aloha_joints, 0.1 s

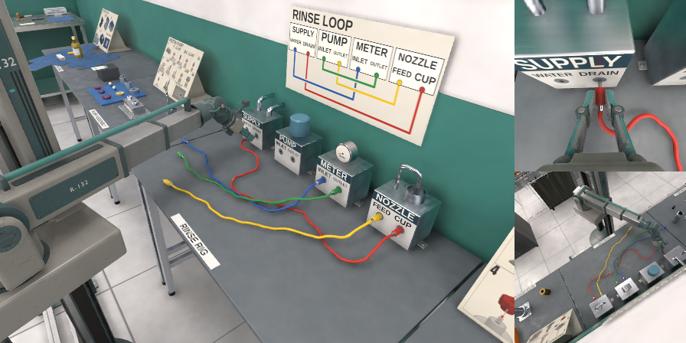R joints -95 88 143 140 -19 -49 28, 29 889 67, 19 65 -74, 96 -28 0, 16. Torso joints 619. Base. Camera 800 -63 726, -50 66 -56, 79 61 0
[-1.656, 1.538, 0.143, 0.140, -0.325, -0.855, 0.495, 0.17, 0.619, 0.000, 0.000, 0.000]

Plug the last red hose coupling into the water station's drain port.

[-1.651, 1.538, 0.148, 0.145, -0.321, -0.853, 0.490, 0.00, 0.619, 0.000, 0.000, 0.000]
